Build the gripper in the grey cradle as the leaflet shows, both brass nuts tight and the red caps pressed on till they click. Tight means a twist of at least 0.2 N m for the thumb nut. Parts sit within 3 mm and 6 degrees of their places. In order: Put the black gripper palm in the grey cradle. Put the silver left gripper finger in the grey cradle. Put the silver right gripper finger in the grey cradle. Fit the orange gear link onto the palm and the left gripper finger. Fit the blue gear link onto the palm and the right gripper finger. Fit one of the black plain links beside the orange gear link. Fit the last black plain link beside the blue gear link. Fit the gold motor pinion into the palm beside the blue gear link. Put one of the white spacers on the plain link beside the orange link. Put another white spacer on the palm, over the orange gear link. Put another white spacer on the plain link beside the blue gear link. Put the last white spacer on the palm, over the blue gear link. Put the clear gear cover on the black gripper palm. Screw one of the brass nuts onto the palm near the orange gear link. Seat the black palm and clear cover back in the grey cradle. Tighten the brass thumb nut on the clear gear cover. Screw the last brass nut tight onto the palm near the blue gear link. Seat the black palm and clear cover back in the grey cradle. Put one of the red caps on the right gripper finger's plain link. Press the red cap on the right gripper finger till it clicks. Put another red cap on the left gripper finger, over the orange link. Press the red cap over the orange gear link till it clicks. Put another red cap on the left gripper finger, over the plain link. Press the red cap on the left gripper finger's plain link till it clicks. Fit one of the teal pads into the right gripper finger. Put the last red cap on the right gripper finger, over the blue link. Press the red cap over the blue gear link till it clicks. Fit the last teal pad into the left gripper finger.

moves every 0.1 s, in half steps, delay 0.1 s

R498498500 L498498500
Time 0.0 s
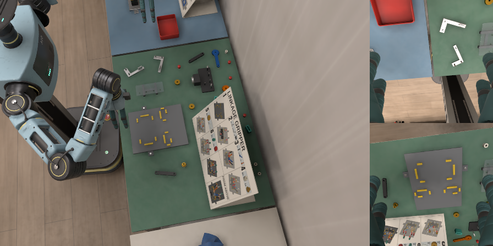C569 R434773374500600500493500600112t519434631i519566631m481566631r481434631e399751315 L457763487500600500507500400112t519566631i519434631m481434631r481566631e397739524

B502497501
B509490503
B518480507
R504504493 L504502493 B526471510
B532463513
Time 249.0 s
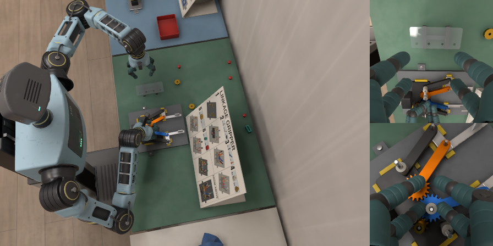C569 R455830377524582552590501457008t519486631i519510630m481513631r481486631e431808277 L448798430500600500598500518065t519542634i519461633m481461633r481540633e388759474

Lt500543480i500456482m500457482r500544482
Li500473483m500473483r500527483
hold
Lt500503497i500495495m500494495
hold
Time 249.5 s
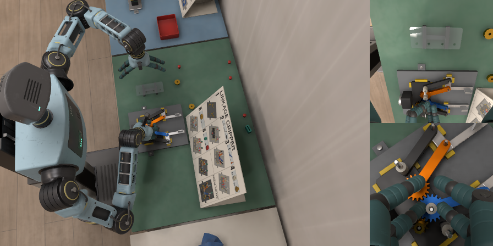C569 R455830377524582552590501457008t519486631i519510630m481513631r481486631e431808277 L448798430500600500598500518112t519594614i519407614m481407614r481591615e388759474

hold
hold
Lr500504497
hold
hold
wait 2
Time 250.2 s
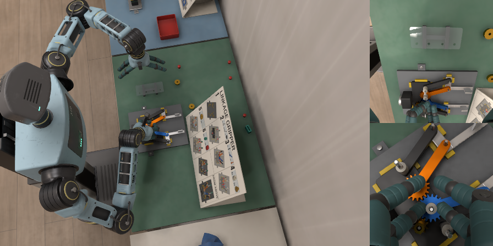C569 R455830377524582552590501457008t519486631i519510630m481513631r481486631e431808277 L448798430500600500598500518112t519594613i519406613m481405613r481595613e388759474

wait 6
Rt500499500i500502500m500500499r500500499
Rt500497500i500505500m500503500r500498500
Rt500496500i500507500m500504500r500496500
Ri500506501m500504501
Rm500504501
hold
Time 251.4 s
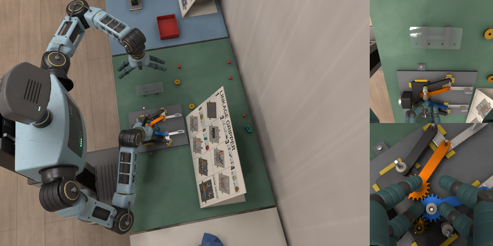C569 R455830377524582552590501457018t519482631i519516630m481516630r481483631e431808277 L448798430500600500598500518112t519594613i519406613m481405613r481595613e388759474

Rm500503501
Rm500503501
Rm500503501
Rm500503501
hold
Rm500503501
hold
R500498498 L500500498500502500500t500493505i500506505m500507505r500493505
R500490498 L500502498500514500500t500487509i500513509m500514509r500486509
R501476496 L500506498500530500500t500487508i500513508
R505454488m500501500 L500514498500560500500t500499500i500501500m500501501r500501500
R511440477m500499499 L500524498500588500500t500495503i500508504m500509505r500493504
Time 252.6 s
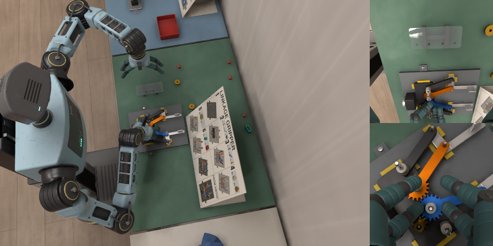C569 R456828377524582551590501456020t519482631i519518631m481520632r481482631e431808277 L448798430500600500600500508112t519582621i519417621m481417620r481583621e388759474

R528444454m500498499e514482472 L501534498500612500500t500497502i500504503m500504503r500496502
R546456427e507476445 L502540500500624498500i500505503m500504502r500498500
R567470397m500499500e499466412 L502544500500632498500m500501500r500499500
R583480375e492454391 L502544500500634498500r500498501
R591484360e483444381 L502546500501636498500
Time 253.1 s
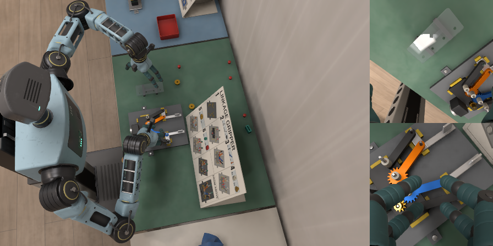C569 R462820367524582552590501456020t519482631i519518631m481519631r481482631e434804270 L449805430500600499582500443112t519579623i519421623m481420623r481582621e387760474

R596486353e478436384 L502546500500636498500r500498501
R597486351e474432393 L502546500500636498500
R596486353 L502546501500636500500
R588486363500500498500 L502546500500636500500
R578488380 L502546501501636498500
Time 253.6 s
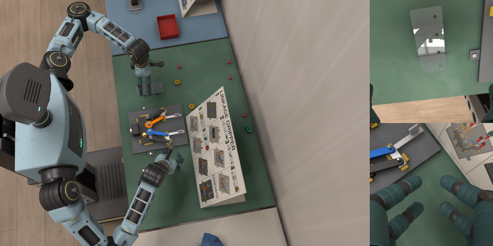C569 R481817339524582552590501457020t519482631i519518631m481518631r481482631e429791247 L450814430500600499503499400112t519579623i519421623m481421623r481579623e387762474

R560490407 L502546500500636498500
R542492436 L502546501500634498500
R524496463 L502542501500630500500
L502538501500622500500
L500528502500600500500
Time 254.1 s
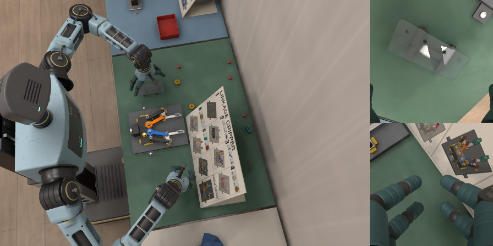C569 R493815321524582552590501457020t519482631i519518631m481518631r481482631e427783239 L451824431500600500417500445112t519579623i519421623m481421623r481579623e387764473

L500518500500574498500
R498498499 L498510500500544498500
hold
hold
hold
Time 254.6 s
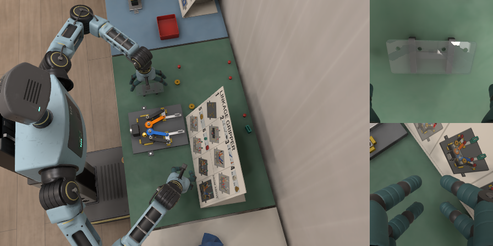C569 R494815321524582552590500457020t519482631i519518631m481518631r481482631e426783239 L451828431500600500402500482112t519579623i519421623m481421623r481579623e387765473

hold
hold
L498508499
L498518499
L500532498
L500542498
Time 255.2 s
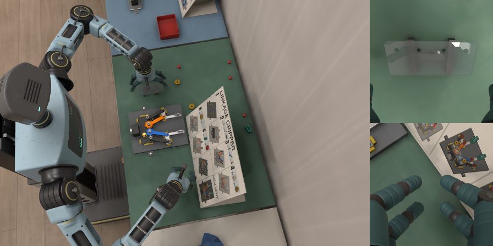C569 R494815321524582552590500457020t519482631i519518631m481518631r481482631e426783239 L451829431500600500401500483112t519579623i519421623m481421623r481579623e387766473

L500542498
L498540499
L498532499
L498526500
L498518500
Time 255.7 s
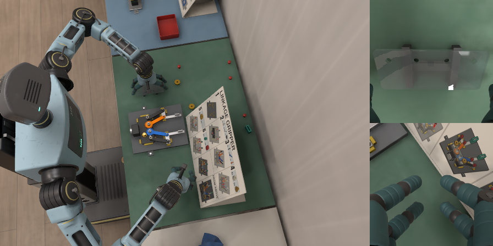C569 R494815321524582552590500457020t519482631i519518631m481518631r481482631e427783239 L451837431500600500401500483112t519579623i519421623m481421623r481579623e388768472

L498512499
L498508499
hold
hold
hold
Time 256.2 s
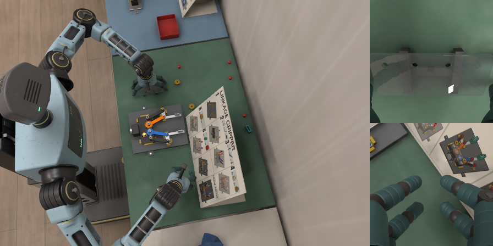C569 R494815321524582552590500457020t519482631i519518631m481518631r481482631e426783239 L451840431500600500401500483112t519579623i519421623m481421623r481579623e388769472

L498498500
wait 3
Lt500495503i500505503m500509506r500496503
hold
Lt500495503i500505503m500503503r500496503
Lt500496503i500504503m500504503r500495503
Lt500501499m500499499r500495503
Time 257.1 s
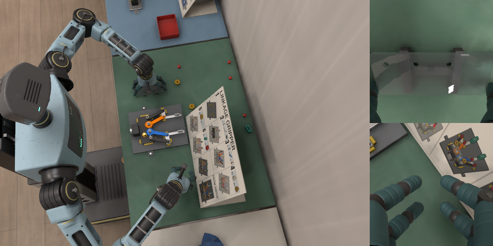C569 R494815321524582552590500457020t519482631i519518631m481518631r481482631e426783239 L451839431500600500401500483112t519575625i519425625m481426627r481576625e388769472

Lt500501500i500499500m500502501r500499500
Lt500497501i500504501m500507503r500495502
Lt500492504i500510504m500513506r500489505
Lt500490504i500514505m500516506r500485506
Li500512505
Lt500492503
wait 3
L498492500
L499478496500498500500
L498454484500484500500
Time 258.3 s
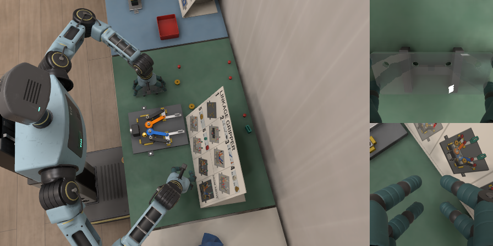C569 R494815321524582552590500457020t519482631i519518631m481518631r481482631e427783239 L451839431500600500401500483112t519573626i519428627m481428628r481573627e388769472

L498432466500466500500
L496424435500436500500
L497430404500412500500e557516480
L496450373500392502500e582534464
L495470353500380502500
